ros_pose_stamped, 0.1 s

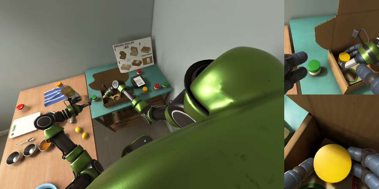R 666 -43 855, 56 18 -81, 31 -95 1, 39, tips 0 -28 145, 12 28 147, -12 28 146. L 575 109 1052, 68 -54 -50, -62 -79 0, 65, tips 0 42 145, 12 -41 147, -12 -41 147. Base. Camera 88 -38 1655, 41 -29 -86, -58 -81 0
right_pose: {position: {x: 0.6655, y: -0.0428, z: 0.8553}, orientation: {x: -0.939, y: -0.150, z: -0.305, w: 0.046}}
right_gripper: {position: 0.0393}
right_thumb: {thumb_x: 0.0000, thumb_y: -0.0281, thumb_z: 0.1446}
right_index: {index_x: 0.0115, index_y: 0.0284, index_z: 0.1466}
right_middle: {middle_x: -0.0115, middle_y: 0.0283, middle_z: 0.1462}
left_pose: {position: {x: 0.5748, y: 0.1090, z: 1.0516}, orientation: {x: 0.819, y: -0.283, z: 0.472, w: 0.164}}
left_gripper: {position: 0.0654}
left_thumb: {thumb_x: 0.0000, thumb_y: 0.0419, thumb_z: 0.1453}
left_index: {index_x: 0.0115, index_y: -0.0405, index_z: 0.1466}
left_middle: {middle_x: -0.0115, middle_y: -0.0405, middle_z: 0.1466}
base: {forward: 0.0000, left: 0.0000, turn_left: 0.000}

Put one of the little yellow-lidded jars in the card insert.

right_pose: {position: {x: 0.6658, y: -0.0432, z: 0.8536}, orientation: {x: -0.940, y: -0.150, z: -0.305, w: 0.046}}
right_gripper: {position: 0.0379}
right_thumb: {thumb_x: 0.0000, thumb_y: -0.0281, thumb_z: 0.1447}
right_index: {index_x: 0.0115, index_y: 0.0289, index_z: 0.1466}
right_middle: {middle_x: -0.0115, middle_y: 0.0288, middle_z: 0.1462}
left_pose: {position: {x: 0.5947, y: 0.1054, z: 1.0292}, orientation: {x: 0.835, y: -0.284, z: 0.446, w: 0.154}}
left_gripper: {position: 0.0660}
left_thumb: {thumb_x: 0.0000, thumb_y: 0.0426, thumb_z: 0.1452}
left_index: {index_x: 0.0115, index_y: -0.0417, index_z: 0.1465}
left_middle: {middle_x: -0.0115, middle_y: -0.0417, middle_z: 0.1465}
